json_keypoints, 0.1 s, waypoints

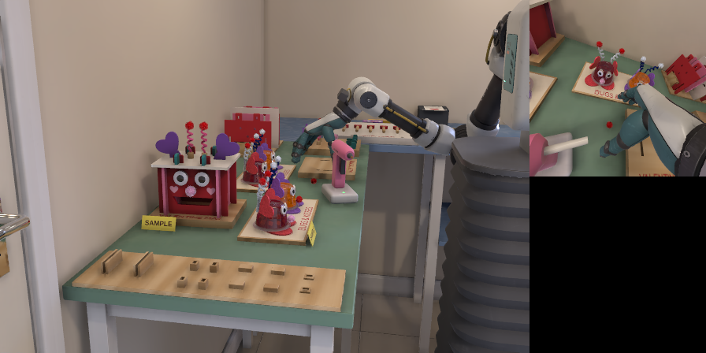R 483 -309 66, 7 27 -96, 96 -26 -1, 96, tips 15 -12 123, 21 104 125, 4 106 125, -13 107 122, -28 104 102. Base. Camera 334 1191 434, 18 -95 -27, -98 -19 0
{"arm": {"points": [475.0, -341.4, 180.9, 427.4, -293.5, 66.0, 539.2, -324.1, 65.4], "thumb": [14.8, -12.1, 122.9], "index": [21.2, 104.3, 124.7], "middle": [3.9, 106.5, 125.4], "ring": [-12.6, 107.1, 121.5], "little": [-27.9, 104.4, 102.0]}, "base": [0.0, 0.0, 0.000]}

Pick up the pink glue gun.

{"arm": {"points": [442.9, -361.2, 164.7, 398.5, -270.7, 77.4, 512.6, -291.6, 74.8], "thumb": [14.8, -11.8, 123.3], "index": [20.8, 105.6, 124.1], "middle": [3.8, 106.7, 125.4], "ring": [-12.7, 106.4, 121.4], "little": [-27.8, 104.9, 102.5]}, "base": [0.1, -0.6, 0.000]}
